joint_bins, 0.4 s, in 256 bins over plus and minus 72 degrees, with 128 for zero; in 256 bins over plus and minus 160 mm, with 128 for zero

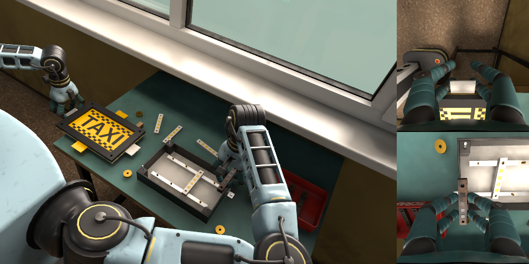R joints 75 66 -71 110 -93 98 132, 446 -295 96, -1 0 -100, 0 100 0, 14, tips 18 -15 131, 19 15 131, -19 15 132, -19 -15 131. L joints 73 78 -85 120 -98 82 43, 395 318 14, 0 0 -100, 100 2 0, 25, tips 19 20 131, 19 -20 131, -19 -21 130, -19 20 131. Torso joints 574. Base. Camera -11 -420 731, 62 32 -72, 55 -83 10

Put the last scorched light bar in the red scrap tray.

131 118 128 87 122 128 96 0 129 129 128 128 128 128 128 127 128 128 128 128 128 128 128 128 128 128 128 57 128 128 128 128 128 128 128 128 128 128 128 128 128 128 128 128
